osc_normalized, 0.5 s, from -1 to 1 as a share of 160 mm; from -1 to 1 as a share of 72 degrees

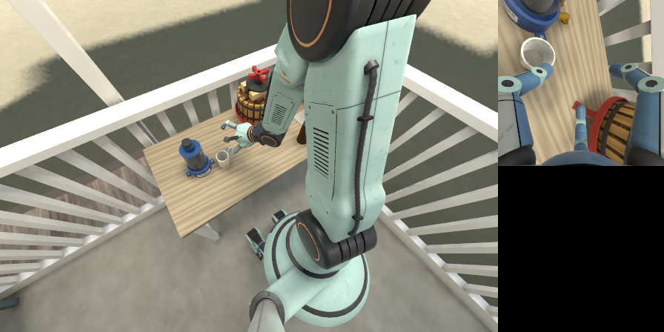R 434 3 146, 68 27 -68, 63 -68 36, 88, tips 0 -52 146, 45 26 147, -45 26 147. Base. Camera 28 176 714, 39 -25 -89, -54 -84 0

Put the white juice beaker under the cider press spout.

[-0.209, 0.217, -0.216, 0.052, -0.083, 0.292, -0.24, 0.000, 0.000, 0.000, 0.000, 0.000, 0.000, 0.000, 0.000, 0.000, 0.000, 0.000, 0.000]
